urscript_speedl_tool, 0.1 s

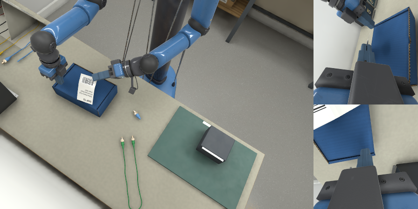R -303 823 483, -2 100 -5, -45 -5 -89, 0. L -146 766 477, -93 33 -15, 22 84 50, 0. Base. Camera 1754, 12 89 43, 99 -13 0

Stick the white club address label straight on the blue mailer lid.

speedl(in_tool([-0.003, 0.001, 0.003, 0.00, 0.00, 0.00]), a=5) # right
rq_move(255) # right
speedl(in_tool([0.039, 0.024, 0.039, -0.01, 0.32, 0.10]), a=5) # left
rq_move(255) # left
set_base([0.000, 0.000, 0.00])
